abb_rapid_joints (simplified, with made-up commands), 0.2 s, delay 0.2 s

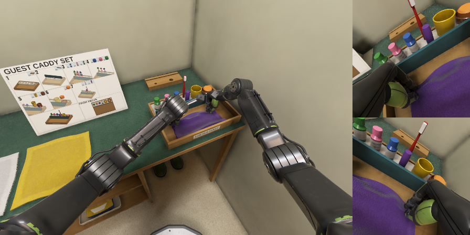R joints 50 14 -25 54 44 -65 -13, 657 -166 38, -8 11 -99, 91 41 -2, 0, tips 14 36 125, 23 50 126, 4 50 125, -12 47 122, -27 49 109. L joints 45 0 -48 74 2 -87 72, 582 2 37, 2 -14 -99, -91 -42 4, 1, tips 15 -35 125, 21 -51 126, 5 -52 126, -13 -47 122, -28 -49 110. Torso joints 433. Base. Head 0 48. Camera 104 -1 600, 67 0 -75, 0 -100 0
T_ROB_R: MoveAbsJ [50.4,14.3,-25.0,54.1,43.6,-65.2,-13.2], v10, fine, tool0;
T_ROB_R: g_MoveTo 0.0;
T_ROB_R: Set_thumb [14.0,36.3,125.0];
T_ROB_R: Set_index [22.6,49.8,125.5];
T_ROB_R: Set_middle [4.2,49.8,125.1];
T_ROB_R: Set_ring [-12.1,46.7,121.8];
T_ROB_R: Set_little [-27.4,49.1,109.4];
T_ROB_L: MoveAbsJ [44.6,-0.3,-47.7,73.8,1.5,-86.9,71.8], v10, fine, tool0;
T_ROB_L: g_MoveTo 1.1;
T_ROB_L: Set_thumb [15.3,-35.3,125.3];
T_ROB_L: Set_index [21.1,-51.0,125.8];
T_ROB_L: Set_middle [4.7,-51.8,125.9];
T_ROB_L: Set_ring [-12.6,-46.6,121.9];
T_ROB_L: Set_little [-28.0,-48.9,109.6];
Set_torso [433.2];
Set_base [0.0,0.0,0.0];
Set_head [0.0,48.1];

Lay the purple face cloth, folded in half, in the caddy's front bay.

T_ROB_R: MoveAbsJ [50.0,15.4,-24.4,57.7,43.7,-66.4,-11.8], v80, fine, tool0;
T_ROB_R: Set_thumb [17.8,59.3,116.4];
T_ROB_R: Set_index [19.3,37.1,120.7];
T_ROB_R: Set_middle [4.6,44.5,122.6];
T_ROB_R: Set_ring [-12.1,47.3,121.7];
T_ROB_R: Set_little [-27.4,49.8,109.4];
T_ROB_L: MoveAbsJ [45.7,-0.1,-48.2,75.9,1.3,-89.2,72.1], v50, fine, tool0;
T_ROB_L: g_MoveTo 0.0;
T_ROB_L: Set_thumb [17.3,-59.1,116.6];
T_ROB_L: Set_index [19.6,-37.8,120.5];
T_ROB_L: Set_middle [4.4,-45.6,122.5];
T_ROB_L: Set_ring [-12.6,-46.4,121.8];
T_ROB_L: Set_little [-27.9,-49.3,109.5];
